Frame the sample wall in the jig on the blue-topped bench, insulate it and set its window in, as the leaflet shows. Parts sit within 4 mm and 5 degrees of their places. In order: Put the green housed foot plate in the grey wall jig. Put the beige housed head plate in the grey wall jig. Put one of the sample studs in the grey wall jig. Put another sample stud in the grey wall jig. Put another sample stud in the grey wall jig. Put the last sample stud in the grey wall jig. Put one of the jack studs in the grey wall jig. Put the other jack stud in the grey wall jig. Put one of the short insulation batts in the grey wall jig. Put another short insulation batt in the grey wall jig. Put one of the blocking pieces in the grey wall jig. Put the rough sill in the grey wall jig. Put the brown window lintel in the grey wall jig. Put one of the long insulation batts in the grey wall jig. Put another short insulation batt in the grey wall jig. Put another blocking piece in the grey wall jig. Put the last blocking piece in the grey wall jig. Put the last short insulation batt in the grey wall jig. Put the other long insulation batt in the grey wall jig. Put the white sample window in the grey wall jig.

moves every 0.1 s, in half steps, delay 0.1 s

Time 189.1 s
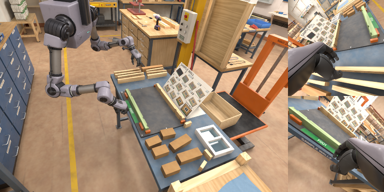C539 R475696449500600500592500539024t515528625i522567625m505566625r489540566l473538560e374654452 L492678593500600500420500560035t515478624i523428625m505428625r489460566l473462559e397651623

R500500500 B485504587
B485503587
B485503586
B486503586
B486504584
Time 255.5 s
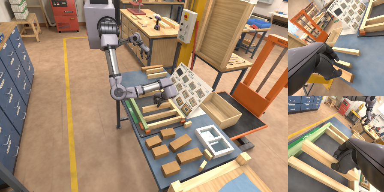C539 R538693467499600500465500593014t515533624i522562625m505562625r488543556l472540551e471641435 L518678627500600500405500532028t515475624i522432625m505432625r489460566l473463559e418651625

R493514503
R494514505499498498500
R498512501
R501514497
R500518500
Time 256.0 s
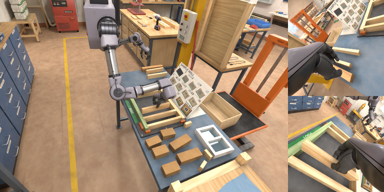C539 R537695468501600499463501593014t515533624i522562625m505562625r488543556l472540551e469643437 L518678627500600500405500532028t515475624i522432625m505432625r489460566l473463559e418651625

R498522501
R498524501
R500524500
R500524500
R499526498
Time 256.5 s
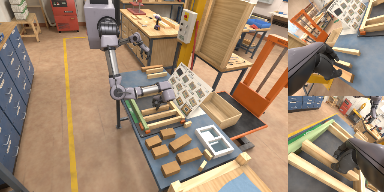C539 R536701467500600499463501593014t515533624i522562625m505562625r488543556l472540551e469645440 L518678627500600500405500532028t515475624i522432625m505432625r489460566l473463559e418651625

R497522499
R497518499
R497512499
R497508499
R497502499
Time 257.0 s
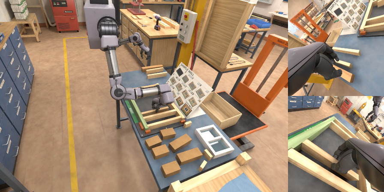C539 R536707467501600499463501593014t515533624i522562625m505562625r488543556l472540551e469647443 L518678627500600500405500532028t515475624i522432625m505432625r489460566l473463559e418651625

hold
hold
R497504499t501510497i500495498m500495498
R498506501497500499500t501500500i500499500m500499500
Rt500499500i500501500m500501500
hold
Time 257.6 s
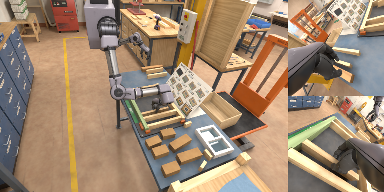C539 R536707467501600498463502593016t515531625i522562625m505562625r488543556l472540551e469647443 L518678627500600500405500532028t515475624i522432625m505432625r489460566l473463559e418651625

Rt500500499i500501500m500501500
R500498500497500499500i500502500m500502500
R499490503486500493500t500496500i501505500m500505500
R498482505471500489500t500491500i501508500m500508500r500498504l500499504
R499490503465502487500t500489500i501510500m500510500r500499505
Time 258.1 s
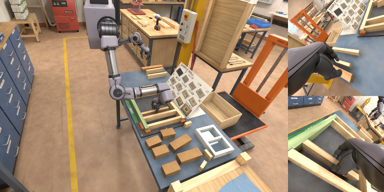C539 R536707467503600494463507593021t514529624i522565625m505565625r488543556l472540551e468648444 L518678627500600500405500532028t515475624i522432625m505432625r489460566l473463559e418651625

R501504497463502486500t500489500i501511500m500511500r500499505l500499505
R503514492463502486500t501490500i501511500m500511500r500499505l500499504
R503516492463500486500t501491500i501508500m500509500r500499505l500499504
R503512488472500491500m500505500r500499504
R506506484484500494500t500497500i500502500
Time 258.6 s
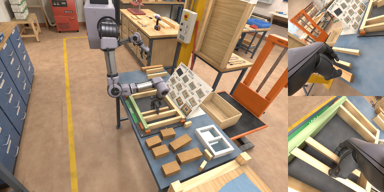C539 R537708465515590460468543585055t515512624i524582625m505582625r489541564l473538558e462655459 L518678627500600500405500532028t515475624i522432625m505432625r489460566l473463559e418651625

R509500476r500499501
R509500476
R508500479
R507500481
R504500489
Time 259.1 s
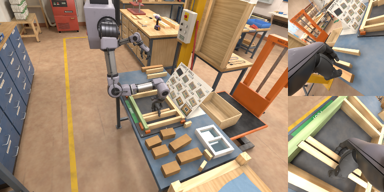C539 R539708459517588456469547583058t515510624i524583625m505583625r489540566l473538559e462654458 L518678627500600500405500532028t515475624i522432625m505432625r489460566l473463559e418651625

R503498496
R501488502506500504500
R499472503516500506500
R501448497526500508500
R501432493529500511500
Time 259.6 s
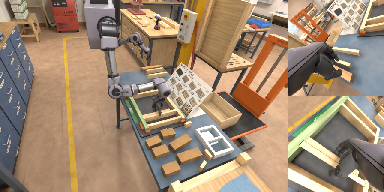C539 R539704459515592463468540586058t515510624i524583625m505583625r489540566l473538559e464652453 L518678627500600500405500532028t515475624i522432625m505432625r489460566l473463559e418651625

R502450495519500509500
R502482499509500505500
hold
R500500500
R500496500502502499500 L503500496500502500500
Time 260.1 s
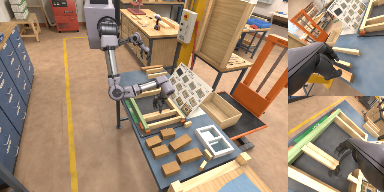C539 R539696459510596474466528590058t515510624i524583625m505583625r489540566l473538559e467646441 L518678627500600500405500532028t515475624i522432625m505432625r489460566l473463559e418651625

R501492506504508498500 L512506492500508500500
R503488512505516497500 L523512487500516500500
R506480517507524497500 L535520481500526500500
R506474522511532495500 L545524474500534500500
R507472525511536495500 L550526470500538500500
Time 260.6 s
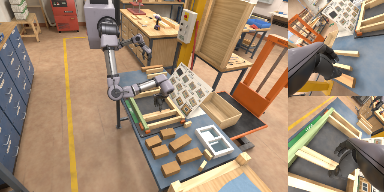C539 R540693462509597477479525595058t515510624i524583625m505583625r489540566l473538559e466644437 L523682624500600500411500546028t515475624i522432625m505432625r489460566l473463559e425653622

R507476525511536495500 L552524469500536500500
R507480525511534495500 L549524473500536500500
R507482525512536497500 L551526472500536500500
R507484525512534497500 L548524471500536500500
R507486525512534497500 L548524471500536500500
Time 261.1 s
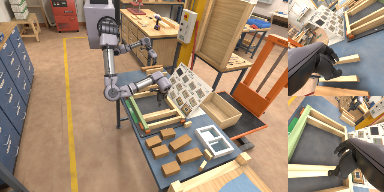C539 R542687469506599484512515598058t515510624i524583625m505583625r489540566l473538559e462641432 L537689616500600500431500573028t515475624i522432625m505432625r489460566l473463559e446655612

R506486526510536498500 L549526473500536500500
R507486525510536498500 L549528473500536500500
R507486525510536498500 L547534474502534499500
R507486525509536500500 L542540476502530499500
R507488525509534500500 L524538485500518500500
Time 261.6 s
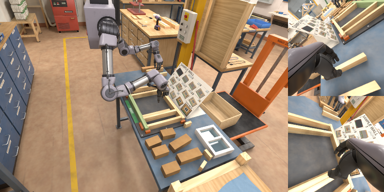C539 R544683476503600491544506590058t515510624i524583625m505583625r489540566l473538559e457642433 L550697608500600500459500591028t515475624i522432625m505432625r489460566l473463559e466651606

R506488528509536500500 L509534496500508500500
R506488526509536500500 L500522500
R507486523507534501500
R507488521505528502500
R503492516504522500500
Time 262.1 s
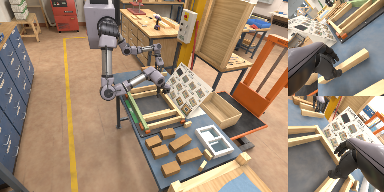C539 R545680482501600498568501573058t515510624i524583625m505583625r489540566l473538559e454648443 L552703607499600500465500594028t515475624i522432625m505432625r489460566l473463559e472648604

hold
R499500503500504500500
R502500499
hold
L500502500
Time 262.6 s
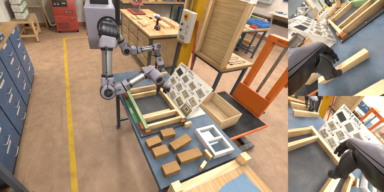C539 R546679484500600500576500565058t515510624i524583625m505583625r489540566l473538559e453651448 L552703607500600500464500593028t515475624i522432625m505432625r489460566l473463559e472648604

L505512496
L509522491
L507526492
L503526496
L500524500
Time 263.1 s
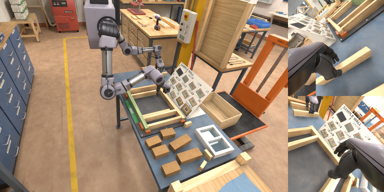C539 R546679484500600500576500566058t515510624i524583625m505583625r489540566l473538559e453651448 L553707606499600500464500593028t515475624i522432625m505432625r489460566l473463559e474648603

L500518500
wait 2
L500500500
hold
Lt500499500i500502500m500501500
Lt500495500i499505500m500505500
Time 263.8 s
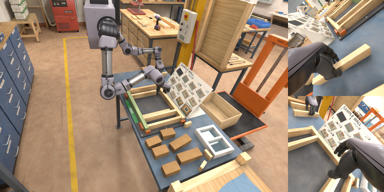C539 R546679484500600500575500566058t515510624i524583625m505583625r489540566l473538559e453651448 L553710606500600500464500593028t515475624i522432625m505432625r489460566l473463559e474647603

Lt500492500m500508500
Lt500496500i499505500m500505500
Lt500496500i499505500m500505500
Lt500499500i500501500m500501500
Lt501487496i500505498m500505497r500500499l500499499
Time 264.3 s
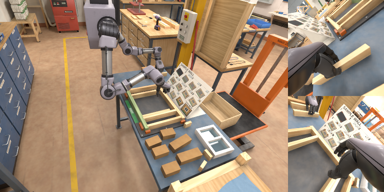C539 R546679484500600500575500566058t515510624i524583625m505583625r489540566l473538559e453651448 L553710606500600500464500593017t515470625i522438626m505438626r489460566l473463559e474647603

Lt503476491i499510496m500510495r500500497l500500497
L500498500t503473489i499512495m500512494
L500482500t503475490r500500497l500500498
L500462500t503475490i499514495m500513494r500500497l500500498
L500440500m500514494l500500498
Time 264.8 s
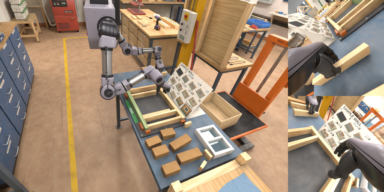C539 R546679484500600500575500566058t515510624i524583625m505583625r489540566l473538559e453651448 L553708606500600500464500593014t515467624i522438625m505439625r489460562l473462556e474648603

L499426503r500500497l500500498
L489426510500492500500
L477436517500482500500t503476491i499513496m500512495r500499497l500499498
L462462527498474501500
L453484533498466501500t502477492i499512496r500499498l500499498
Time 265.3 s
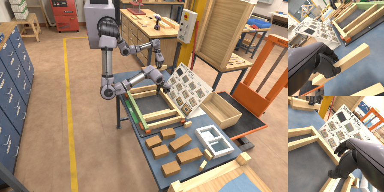C539 R546679484500600500575500566058t515510624i524583625m505583625r489540566l473538559e453651448 L550691608500600500456500590014t515467624i522438625m505439625r488459558l473462553e469650604

L449498537498464501500t502478492r500499499
L449500537500464500500t502479492i499511496m500511495r500499499l500499499
L450500539500462500500r500498499l500499499
L449500537500462500500t502480493
L449502537500464500500l500499499
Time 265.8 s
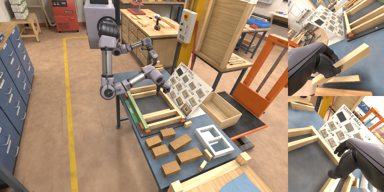C539 R546679484500600500575500566058t515510624i524583625m505583625r489540566l473538559e453651448 L536690618500600500429500570014t515467624i522439625m505439625r488457556l472461551e448655612

L451502536500464500500
L459500530500470500500
L471500522500478500500
L484500514500488500500
hold
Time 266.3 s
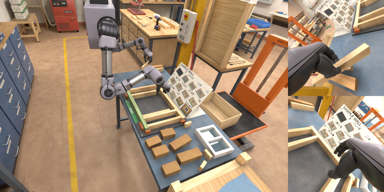C539 R546679484500600500575500566058t515510624i524583625m505583625r489540566l473538559e453651448 L526690626500600500413500549014t515468624i522439625m505439625r488457556l472460551e429654620

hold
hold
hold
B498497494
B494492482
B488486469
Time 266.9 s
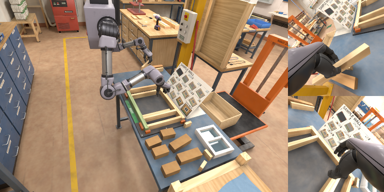C539 R545679484500600500576500565058t515510624i524583625m505583625r489540566l473538559e452651447 L526690626500600500413500549014t515468624i522439625m505439625r488457556l472460551e429654620

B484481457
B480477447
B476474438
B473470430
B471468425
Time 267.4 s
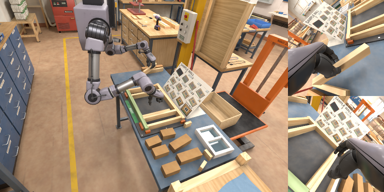C539 R528679454500600500586500552058t515510624i524583625m505583625r489540566l473538559e430651434 L532690597500600500422500563014t515468624i522439625m505439625r488457556l472460551e435654608

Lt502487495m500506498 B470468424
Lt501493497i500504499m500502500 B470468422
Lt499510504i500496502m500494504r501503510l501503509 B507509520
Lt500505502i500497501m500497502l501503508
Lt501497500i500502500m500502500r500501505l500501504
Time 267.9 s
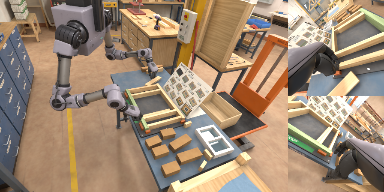C539 R495679418499600499594501534058t515510624i524583625m505583625r489540566l473538559e399650422 L528692557498600499436500577000t515455621i521444624m505447623r488458558l473461552e441654592

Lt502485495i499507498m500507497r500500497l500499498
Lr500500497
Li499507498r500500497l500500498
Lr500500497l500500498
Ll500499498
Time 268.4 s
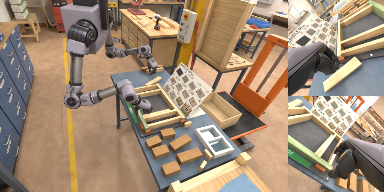C539 R509679432500600500592500540058t515510624i524583625m505583625r489540566l473538559e410651426 L533690573500600500431500573000t516453621i521444624m505448623r489460561l473462555e439654598

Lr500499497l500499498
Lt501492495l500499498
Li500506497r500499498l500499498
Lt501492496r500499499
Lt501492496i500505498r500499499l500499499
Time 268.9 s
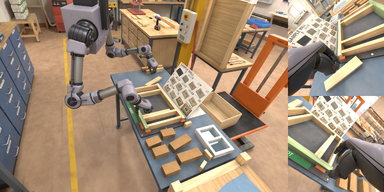C539 R510679432500600500592500540058t515510624i524583625m505583625r489540566l473538559e410651426 L533690574500600500431500573000t516454621i521445624m505448623r488458557l472461552e439654598

L500500500r500499499
Lt501493496
L504502505t501494497i500504499m500501499
L522508518500496500500t500506501i501494501m500492502r500501503l500501502
L544514537500494500500t499525504i502483502m500484503r500501506l500501504
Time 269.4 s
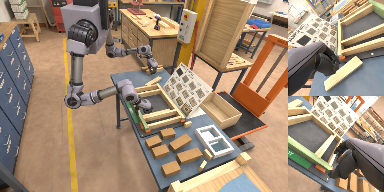C539 R510679432500600500592500540058t515510624i524583625m505583625r489540566l473538559e410651426 L534690574500600500431500572000t516454620i521445624m505448622r488457556l472460551e439654598

L563520555500492500500t499533504i502478502m500473503r500502509l501503506
L572526564500490500500t499528502i502481501m500479501r500502507l501502506
L570532560500490500500t500514500i501488500m500486500r500501505
L555536547499492498500l500500502
L529536524501494497500m500498500l500500501
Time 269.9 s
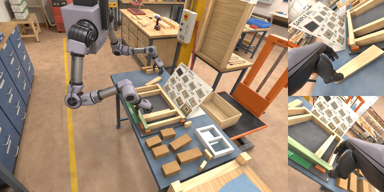C539 R510679432500600500592500540058t515510624i524583625m505583625r489540566l473538559e410651426 L551697589499600499426500567054t515488624i524419626m505420625r489460566l473463559e453650603

L509532509i500499499
L500520500t500499500i500501499
hold
hold
L500500500
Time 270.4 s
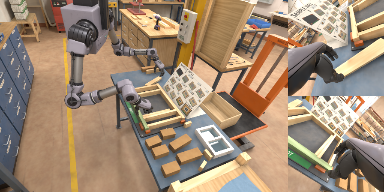C539 R510679432500600500592500540058t515510624i524583625m505583625r489540566l473538559e410651426 L553702591500600500424500565054t515488624i524419625m505419625r489460566l473463559e456650602

L500504500
L502518499
L502528499
L500530500
L501528502
L500528500
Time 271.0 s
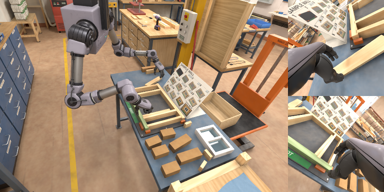C539 R510679432500600500592500540058t515510624i524583625m505583625r489540566l473538559e410651426 L553707591500600500424500565054t515488624i524419625m505419625r489460566l473463559e457650600

L499528498
L500528500
L500526500
L500520500
L500514500
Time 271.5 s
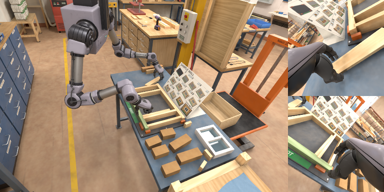C539 R510679432500600500592500540058t515510624i524583625m505583625r489540566l473538559e410651426 L553715591500600500424500565054t515488624i524419625m505419625r489460566l473463559e458651598

L500508500
hold
L500500500
hold
Lt500497500i500502500m500503500
Lt500494500i499506500m500506500
Lt500491500i499509500m500509500
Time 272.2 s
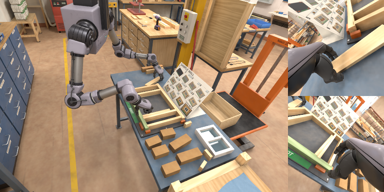C539 R510679432500600500592500540058t515510624i524583625m505583625r489540566l473538559e410651426 L553716591500600500424500565053t515487624i524419625m505419625r489460566l473463559e458651597

Lt500496500i500505500m500505500
Lt500502500i500499500
Lt501492499i500503499m500504498r500500499
Lt502479496i499510498m500509497r500500497l500500498
Lt503468492i499515497m500514495
L500494500i499515497r500500497l500500497
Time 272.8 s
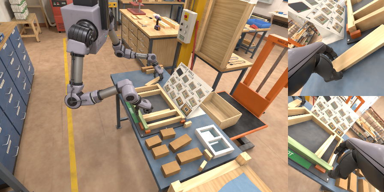C539 R510679432500600500592500540058t515510624i524583625m505583625r489540566l473538559e410651426 L553717591500600500424500565040t515481624i523426625m505426625r489460564l473463558e458651597

L500478500t503469491i499516497m500516495r500500497
L500458500t503470491l500500498
L501440502t503472492m500515496r500500497l500500498
L501426502t503474493i499515497m500514496l500500498
L500420500t502476494i499513497m500513496r500499497l500499498
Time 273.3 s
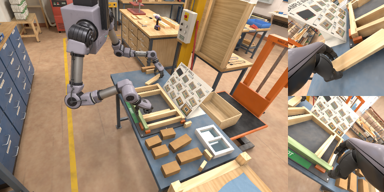C539 R510679432500600500592500540058t515510624i524583625m505583625r489540566l473538559e410651426 L553707591501600500424500565039t515480624i523426625m505426625r489460560l473463555e457651600

L500420500t502477495m500512497r500499497l500499498
L502422499t502478495i499512498l500499498
L500422496499504503500t502479495i499511498m500511497r500499498l500499498
L494430478498512501500t502479495
L487446458500520500500t502480496m500510498r500498499l500499499
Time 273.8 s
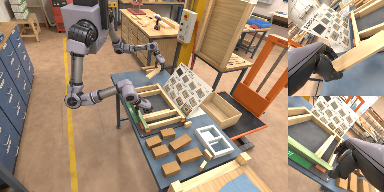C539 R510679432500600500592500540058t515510624i524583625m505583625r489540566l473538559e410651426 L553685590500600500426500567040t514481624i523426626m505426625r488458556l473461552e456648607

L479470437498528501500l500499499
L475486423498534501500
L474498421499536503500
L474500420501538502500
L476498421500536500500
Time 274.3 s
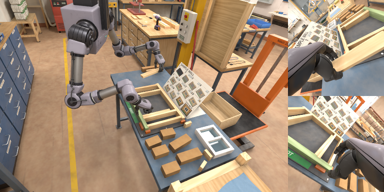C539 R510679432500600500592500540058t515510624i524583625m505583625r489540566l473538559e410651426 L547680572500600500447500585040t514481624i523427626m505426625r488457556l472460551e458651598

L474500420498536501500
L474500420499538503500
L474500420501538502500i499510498
L474498421500536500500
L474498420498536501500
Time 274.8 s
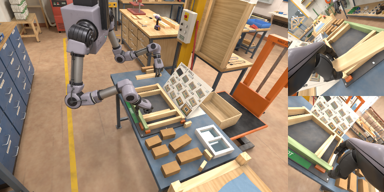C539 R510679432500600500592500540058t515510624i524583625m505583625r489540566l473538559e410651426 L540680551500600500479500598040t514481624i523426626m505426625r488457556l472460551e461654577

L474498420499538503500
L476500425501534502500
L480500439500528500500
L484500457500520500500
L493500479501510502500
